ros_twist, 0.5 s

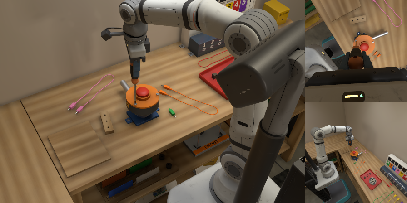R 481 122 1123, 0 0 -100, 94 -35 0, 31. Base. Camera -334 593 1920, 59 -39 -71, -53 -84 2

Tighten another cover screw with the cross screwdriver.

twist: {linear: {x: 0.002, y: 0.002, z: 0.003}, angular: {x: -0.01, y: -0.01, z: 2.11}}
gripper: {position: 0.022}
cmd_vel: {linear: {x: 0.000, y: 0.000}, angular: {z: 0.000}}
